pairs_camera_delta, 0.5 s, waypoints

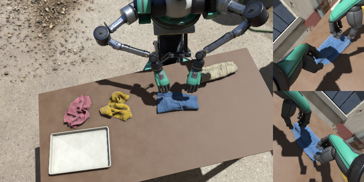R 181 -22 1393, 16 50 85, 35 77 -52, 24, tips 15 27 125, 21 66 125, 4 66 125, -12 67 121, -28 69 110. L 318 -24 1384, -1 51 86, 30 -82 49, 24, tips 15 -27 124, 21 -67 125, 4 -66 126, -13 -67 122, -27 -69 109. Base. Camera 2154, -7 -42 -91

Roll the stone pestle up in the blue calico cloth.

R: position x=+0 y=-2 z=+0 rotation rx=-0.2 ry=+0.0 rz=+0.0 grip=+1 thumb thumb_x=+0 thumb_y=+0 thumb_z=+0 index index_x=+0 index_y=+1 index_z=+0 middle middle_x=+0 middle_y=+0 middle_z=+0 ring ring_x=+0 ring_y=+0 ring_z=+0 little little_x=+0 little_y=+0 little_z=+0 | L: position x=+0 y=-3 z=+0 rotation rx=+0.1 ry=+0.0 rz=+0.0 thumb thumb_x=+0 thumb_y=+0 thumb_z=+0 index index_x=+0 index_y=+0 index_z=+0 ring ring_x=+0 ring_y=+1 ring_z=+0 little little_x=+0 little_y=+0 little_z=+0 | base forward=+21 left=-6 turn_left=-1.8
